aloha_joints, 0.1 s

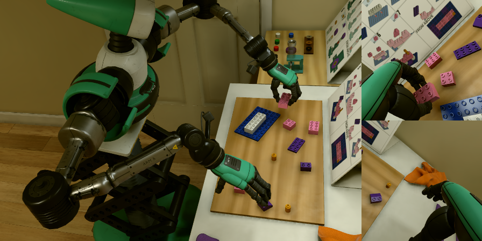R joints 120 92 -100 131 70 -68 43, 462 -313 941, 1 0 -100, 100 0 1, 96, tips 15 -12 123, 21 106 124, 4 106 125, -13 107 122, -28 104 102. L joints 96 64 -94 116 55 -57 51, 542 190 843, 1 0 -100, -98 21 -1, 25, tips 15 -26 124, 23 -66 125, 5 -66 125, -10 -40 60, -21 -40 55. Torso joints 184. Base. Camera 578 -957 1743, -27 72 -64, 96 24 -14
[1.673, 1.113, -1.635, 2.033, 0.962, -0.987, 0.899, 0.26, 0.015, -0.026, 0.124, 0.023, -0.066, 0.125, 0.005, -0.066, 0.125, -0.010, -0.040, 0.060, -0.021, -0.040, 0.055, 2.090, 1.605, -1.751, 2.294, 1.221, -1.184, 0.759, 1.00, 0.015, -0.012, 0.123, 0.021, 0.106, 0.124, 0.004, 0.106, 0.125, -0.013, 0.107, 0.122, -0.028, 0.104, 0.102, 0.184, 0.000, 0.000, 0.000]

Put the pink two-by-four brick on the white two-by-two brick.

[1.657, 1.180, -1.634, 2.211, 0.961, -0.985, 0.864, 0.11, 0.019, -0.058, 0.111, 0.021, -0.049, 0.119, 0.005, -0.051, 0.118, -0.010, -0.041, 0.058, -0.021, -0.040, 0.054, 2.090, 1.604, -1.751, 2.294, 1.220, -1.184, 0.760, 1.00, 0.015, -0.012, 0.123, 0.021, 0.106, 0.124, 0.004, 0.106, 0.125, -0.013, 0.107, 0.122, -0.028, 0.104, 0.102, 0.184, 0.000, 0.000, 0.000]
